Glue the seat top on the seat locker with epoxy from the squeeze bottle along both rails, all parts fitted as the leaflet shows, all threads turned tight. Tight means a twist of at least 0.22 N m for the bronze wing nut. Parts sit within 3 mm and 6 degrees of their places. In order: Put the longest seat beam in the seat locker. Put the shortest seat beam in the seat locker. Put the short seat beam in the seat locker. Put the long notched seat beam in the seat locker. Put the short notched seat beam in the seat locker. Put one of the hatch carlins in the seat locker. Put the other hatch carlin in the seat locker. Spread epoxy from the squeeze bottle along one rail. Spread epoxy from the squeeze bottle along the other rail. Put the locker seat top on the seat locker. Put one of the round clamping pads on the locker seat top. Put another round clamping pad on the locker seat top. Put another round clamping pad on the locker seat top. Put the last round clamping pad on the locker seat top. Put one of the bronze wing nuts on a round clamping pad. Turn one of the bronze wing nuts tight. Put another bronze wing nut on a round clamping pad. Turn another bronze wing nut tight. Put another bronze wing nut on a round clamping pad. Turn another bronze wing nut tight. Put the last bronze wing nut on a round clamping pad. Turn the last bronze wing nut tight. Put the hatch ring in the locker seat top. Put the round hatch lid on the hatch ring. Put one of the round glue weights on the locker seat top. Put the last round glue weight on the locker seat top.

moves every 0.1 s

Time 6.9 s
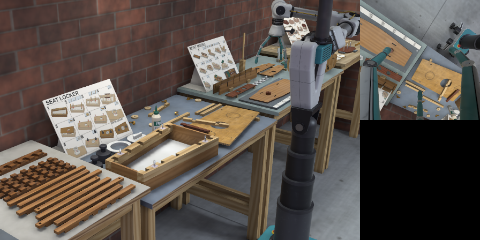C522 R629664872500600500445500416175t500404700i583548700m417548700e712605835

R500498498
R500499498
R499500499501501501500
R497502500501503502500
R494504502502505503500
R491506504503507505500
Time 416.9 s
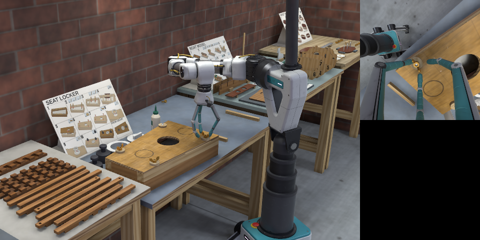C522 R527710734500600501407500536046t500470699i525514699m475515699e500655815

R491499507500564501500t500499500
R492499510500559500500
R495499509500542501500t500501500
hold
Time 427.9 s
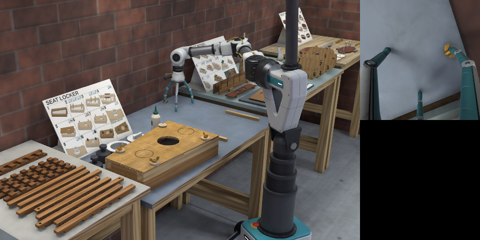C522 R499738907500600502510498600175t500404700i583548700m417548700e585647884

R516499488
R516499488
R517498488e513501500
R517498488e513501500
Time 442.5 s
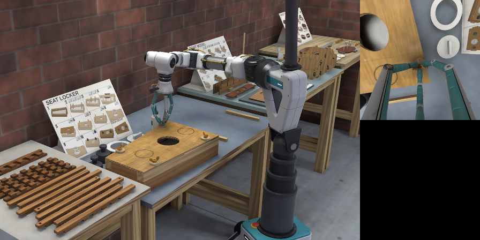C522 R481710769495600499476500597013t500488700i512505700m489506700e519656850

hold
hold
R503496499500515498500t500502500i495500499m503498499
R503496497500529495500t500501500i499500500m500501500
R504497496500542495500t500499500i500501500m499501500
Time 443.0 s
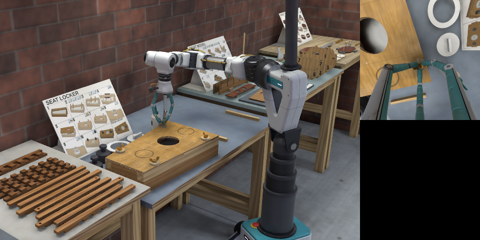C522 R482710769496600499487500599014t500488700i514504701m489506700e518656849

R504498495500547496500t500500499i498500499m499500500
R504498495500549498500t500499500i498501499m499500500
R503498494500550499500i496502499e497499496
R502498493500550500500t500494500i500505498m495503500
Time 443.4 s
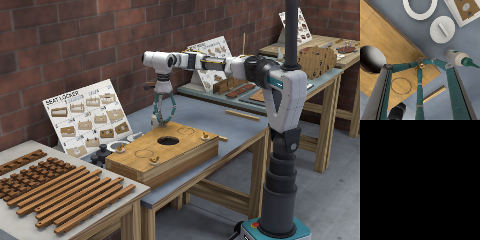C522 R482710768500600500536500593018t500487700i519504701m488506700e516657847

R501498493500550500500t500497500i495504498m498502500
R499497493500550500500t500493500i498507498m494504500
R498497495500550500500t500490500i501511498m491505500
R497497496500551500500t500489500i503512498m490506500
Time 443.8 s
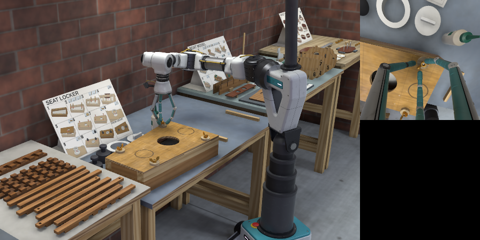C522 R481709766500600500578500562034t500478700i523509700m481511700e515656846

R497497498501551500500t500493500i502512498
R497497500501551500500i501510499
R497497501500550500500i500508499
R497497502500550500500i499506500
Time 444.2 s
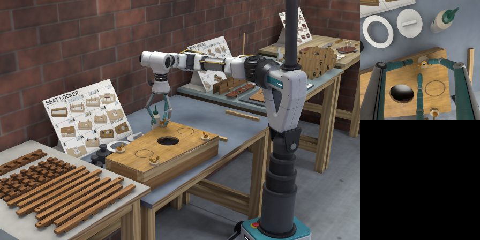C522 R480709766500600501599500514048t500471700i528518698m474515700e514657845

R497498502500550500500i498504500e502498503
R499499500500550500500i497502501
R500499496500550500500
R498499493500550500500i496501501
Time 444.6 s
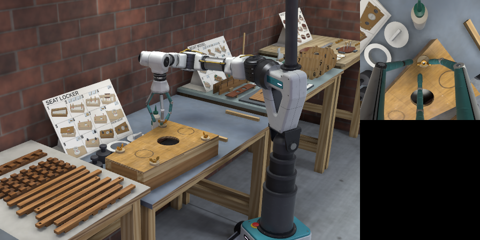C522 R479709767500600500592500462049t500471700i528518699m474515700e514656845

R494499492500550500500i496500501
R489499495500550500500
R484499499500550500500i495499500
R482499507500550500500
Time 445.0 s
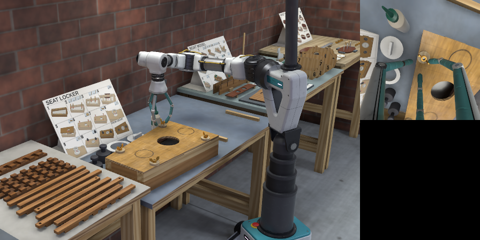C522 R476709765501600500561499420049t500471700i528518700m474515700e513657843

R482499514500550500500i494498499
R487499522500550500500i493498499
R492498525500544501500i492497498
R495495515501513501500i492496498
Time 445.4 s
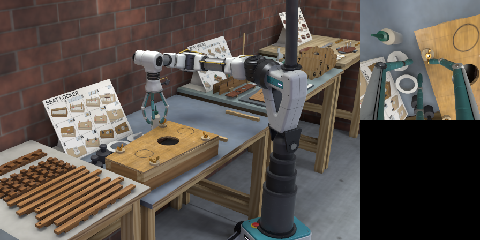C522 R471709770501600499513499401049t500471700i527519700m474515700e515657845

R495490500501476501500i492494498e498495498
R497487486501444500500i494492498e490494487
R501485479500429500500
R511487479500423500500i499494499
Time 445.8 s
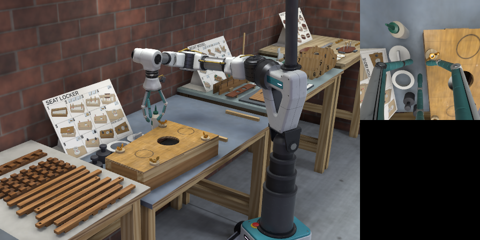C522 R470706769501600500547500412043t500471700i520513698m474515700e513656843

R521490482500421500500i503500501
R529493488500421500500i505502502
R532496496500421500500i504503501
R532498505500421500500
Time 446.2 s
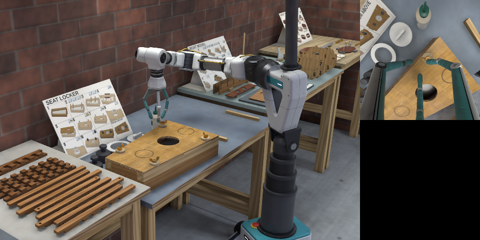C522 R476704765500600501597500476045t500471700i524514700m474515700e512655842

R531499513500421500500i501501500
R526499519500421500500
R521499523500421500500e521495526
R513498526500421500500e522494526
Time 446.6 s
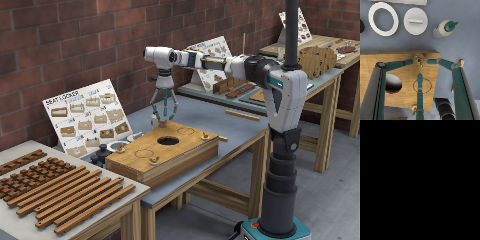C522 R484704770499600501583500556046t500471700i525515700m474515700e517655848

R507498526500420499500e521494524
R499499525500420499500
R493499521500420500500
R488500513500421500500
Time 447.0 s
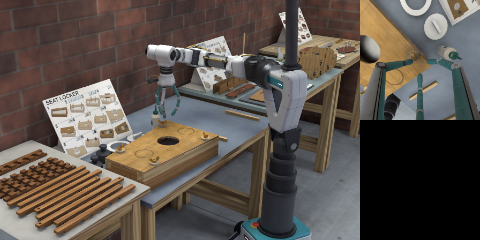C522 R485704778500600500514500599046t500471700i525515700m474515700e522653854

R486501504500421500500
R485504495500421500500
R485508489500421500500
R488511485500420501500e491504490
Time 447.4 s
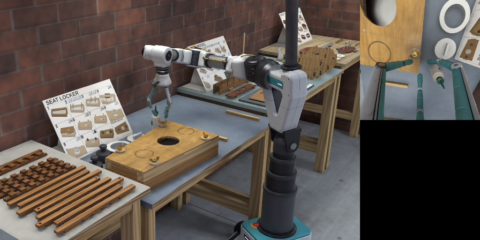C522 R480705778500600500436500577046t500471700i525515700m474515700e521655853

R492512484500428501500e492503491
R499509487500467501500
R506506491500513500500
R510502493500550500500
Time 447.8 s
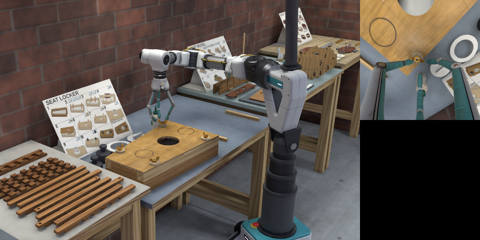C522 R478709774500600500407500538046t500471700i525515700m474515700e519655851

R510500494500569500500
R506500494500576500500
R503500495500578500500t500498500
R501499498500579500500
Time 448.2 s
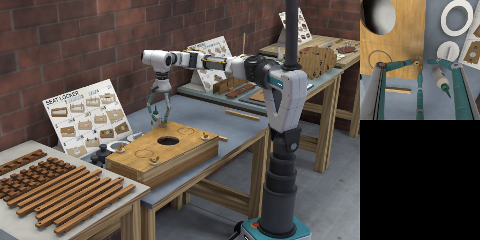C522 R480709773500600500458500591045t500472699i525515700m474515700e519656850

R501499501500580500500e502498502
R502499504500580500500t500498500
R505499507500580501500
R509499508501580500500
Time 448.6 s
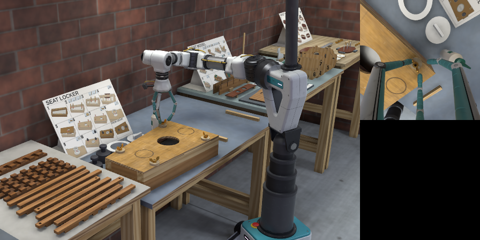C522 R481709773500600500539500592047t500469699i525515700m474515700e519656851

R513499507501580500500t500501500
R517499503501580500500
R520499498500579500500t500502500
R521498492500579500500t500503500e502499502
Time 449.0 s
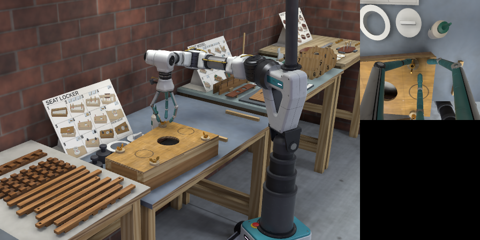C522 R485709774500600500595500533048t500468700i525515700m474515700e521656853

R521499485500580500500t500504500e497499497
R516499478500580499500
R511499472500580499500t500505499
R502499469500579499500t500506499
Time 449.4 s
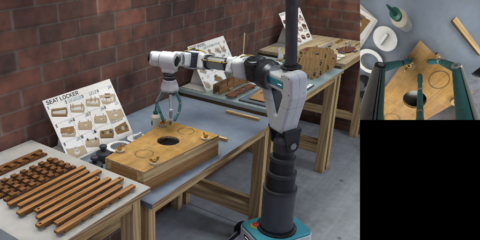C522 R490709769500600500587500451048t500468700i525515700m474515700e519656850

R493499468500579500500
R483499470500579500500t500507499
R477498474500576500500
R480498482500556500500
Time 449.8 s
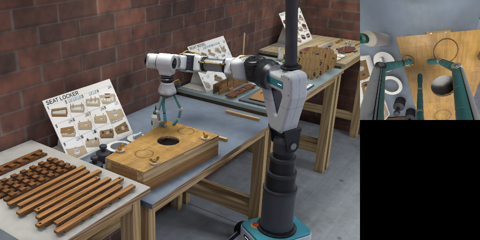C522 R486709761501600500523500403047t500469700i525515700m474515700e512658842

R487498489500534500500t500506499e495499493
Rt500505499
hold
Rt500502499
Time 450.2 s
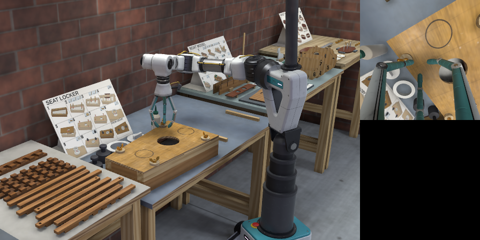C522 R483709758501600500494500400044t500474699i525515700m474515700e511658839

Rt500501499
Rt500500499
R504497500500491501500
R510494502500469501500t500499500
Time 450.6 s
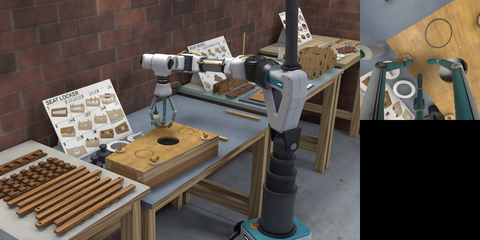C522 R483709758501600500494500400044t500473698i525515700m474515700e511658839

R516491505499447501500
R520487508499431501500t500499501
R519487513500424501500t500499501
R513489521500422501500t500499501
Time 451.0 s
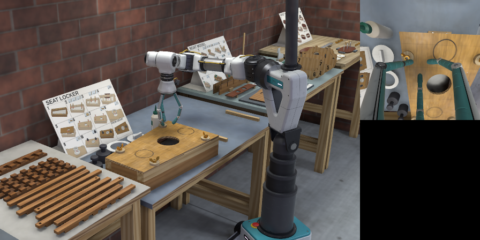C522 R487706760500600499553499415045t500472699i525515700m474515700e513657843

R504492526500421500500t500499500
R495495529500421500500
R486497526500421500500e514496518
R479498522501421500500e508496510
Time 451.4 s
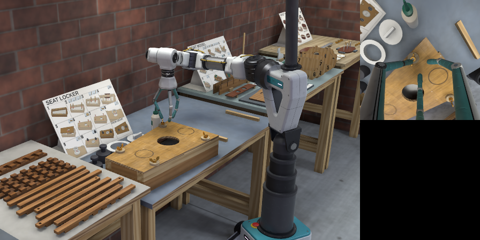C522 R487705768500600499598499482046t500471699i525515700m474515700e517656849

R474498516501420500500e503497504
R472498509500420501500e498499497
R472498501500420501500e493500491
R474499494500420501500e489501486
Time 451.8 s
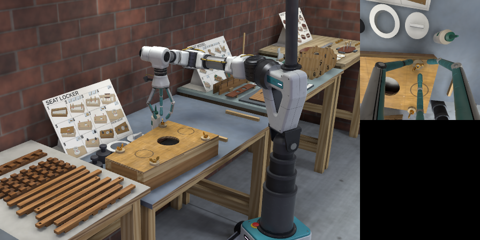C522 R478705772501600499579499561046t500471699i525515700m474515700e517655849

R477499488500421501500e487501483
R482499483500421501500e486501481
R490499481500421500500e489501485
R500499482500420501500
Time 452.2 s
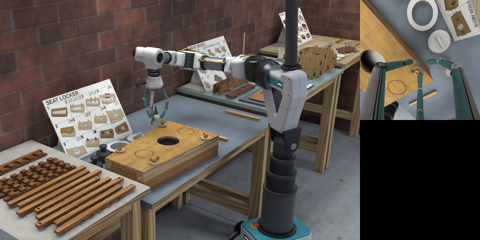C522 R472705768501600500508500600046t500471699i525515700m474515700e513655843

R508501485500420501500
R515505488500421501500
R518509492500421500500
R520512496500421500500
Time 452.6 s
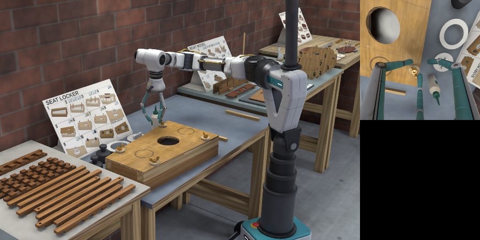C522 R475706764500600501431499572046t500471699i525515700m474515700e512656841

R518512501500438500500
R512509506500481500500
R505505509500525500500
R502502509500558499500e507499510
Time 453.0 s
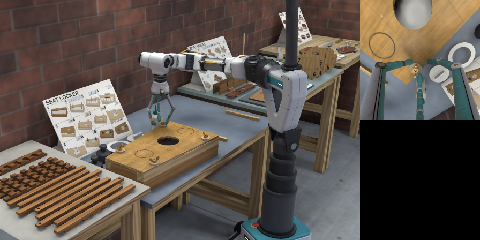C522 R478710765499600501409499541046t500471699i525515700m474515700e514657844

R502500508500572500500
R503499505500577500500
R503499502500578500500
R502499499500579500500m498497500
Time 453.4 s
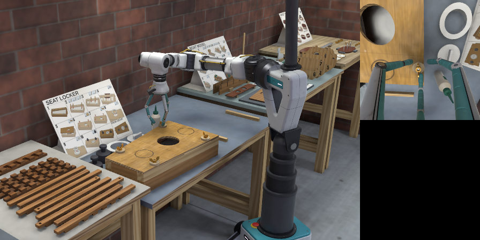C522 R478710768500600501463499593046t500471699i525515700m476517700e515657845

R499499498500580500500
R496499497500580500500m497496500
R493499499500580500500m497495500
R490499503500579500500e502499503
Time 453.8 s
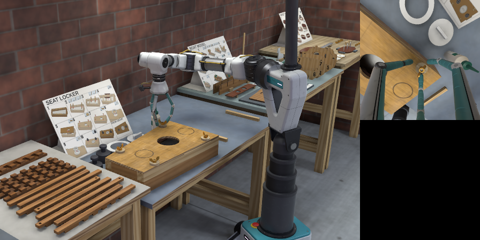C522 R478710768501600500545499589046t500471699i525515700m475518700e515658845

R489498508500579501500m498494500
R490498513500579501500m498493499
R494498518500580501500m499492499
R499499522500580500500
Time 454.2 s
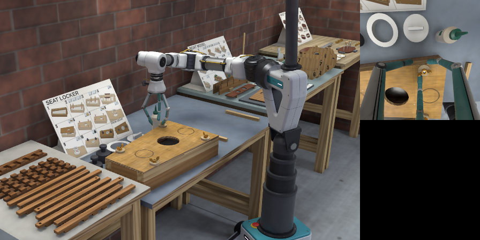C522 R475710771501600499596500527048t500471699i525515700m471516700e516657847

R507499524500580500500m503494499
R515499523500580500500m504495499
R522499520501580500500m505495499
R529499514501580500500m506495499e519494520
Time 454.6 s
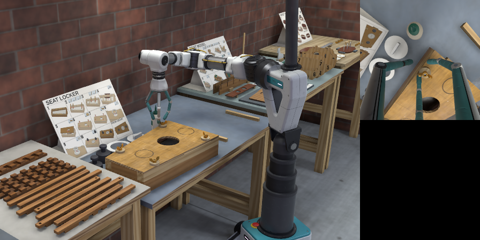C522 R477710778500600499584499446048t500471699i525515700m470514700e521657853

R533498505500579500500m507496499e517494518
R536499495500579500500m508497499e510496510
R531497492500562500500m508498499
R517493497500519499500m508499499
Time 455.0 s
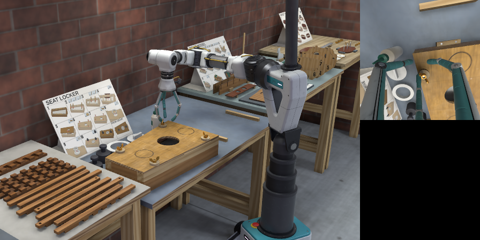C522 R487710778499600500519500402046t500471699i525515700m472512700e525655857

R501488505500475499500m508499498
R490485510500442499500m508501498
R483485508500428500500m506502499
R478488499500423500500m503503500
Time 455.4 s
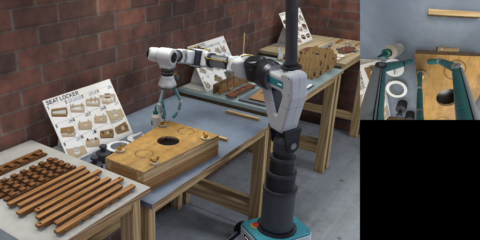C522 R486707780500600499553499415042t500471699i525515700m480512698e525655857

R476491488500422500500m497502501e484500484
R479495478500421500500m495502501
R485497472500420501500m495502501
R493498468500420501500
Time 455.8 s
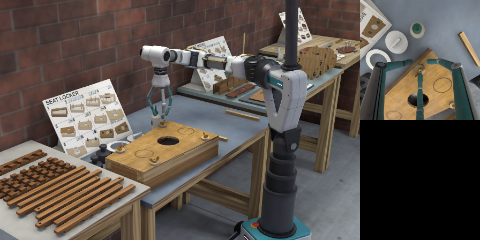C522 R479705775501600499598499482045t500471699i525515700m476514699e519655851

R501498468500420501500
R508498469500421501500
R514498473500421501500
R520499478500421501500
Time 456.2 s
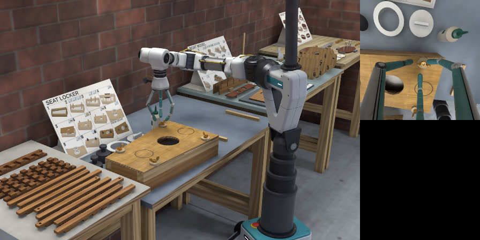C522 R480705766501600500579499561045t500471699i525515700m475515699e514657844

R523499484500421500500e497499496
R525499491500421500500
R523499498500421500500
R518499506499421500500
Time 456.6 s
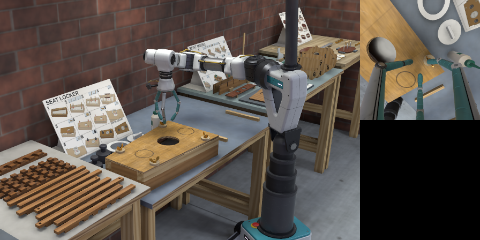C522 R486705763500600501507499600045t500471699i525515700m475515699e513656843

R511502513500421499500
R505505517500421499500
R499509518500421500500
R495512517500421500500
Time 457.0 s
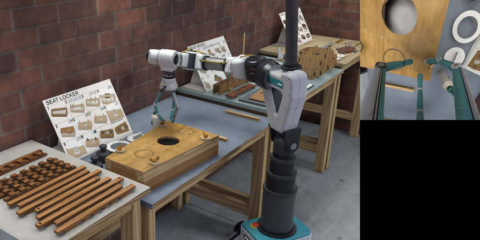C522 R488706767500600501431500572045t500471699i525515700m475515699e516657847

R492512514500436500500
R490509506500474500500e505500506
R490505501500514500500e501499501
R492502499500543500500
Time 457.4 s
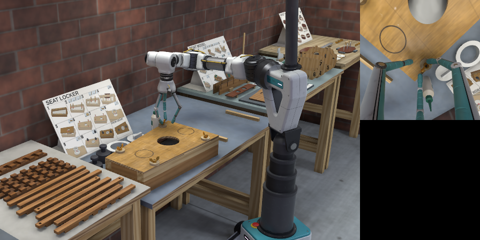C522 R485710770500600500407500536045t500471699i525512699m475515699e518657850

R494500500500557500500
R498500503500561500500i501504500
R502500504500563500500i501505500
R507499503501563500500i501506501
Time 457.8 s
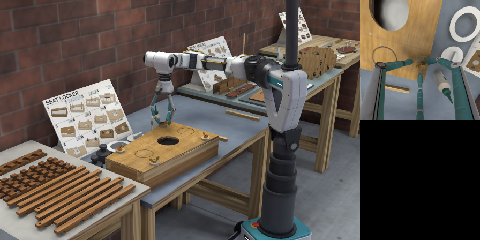C522 R484710770500600500444500583045t500471699i526511699m475515699e518657850

R510499500501563500500i500507501
R513499495500563500500i498507501
R513499492500556500500
R511499493500539500500i495504500
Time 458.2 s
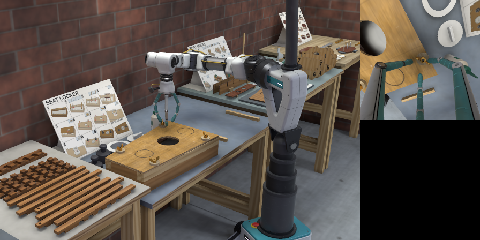C522 R487710770500600500507500600048t500471699i529516700m475515699e518658850

hold
Ri494501499
R503499499500503500500
Ri494499498
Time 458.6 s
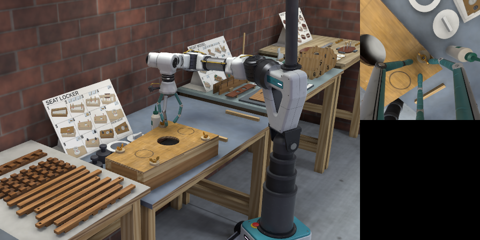C522 R488710769501600500525500597048t500471699i528518700m475515699e518658849

Ri494498498
hold
Ri495498499
R502498498500504500500i495498499e501496502
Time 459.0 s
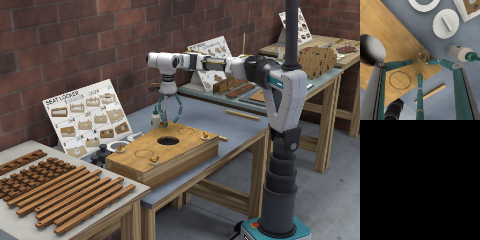C522 R488711769501600500525500597047t500471699i526517699m475515699e518658849

R502498496500510500500i495497499
R502498494500517501500
R501498493500521501500i495497499
R501498492500523501500
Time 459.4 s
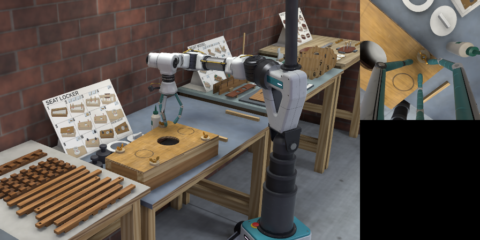C522 R488711768500600500538500592046t500471699i525516699m475515699e518657849

R500498492500523500500i495496499
R500498493500523500500
R499498493500523500500
R499498493500523500500
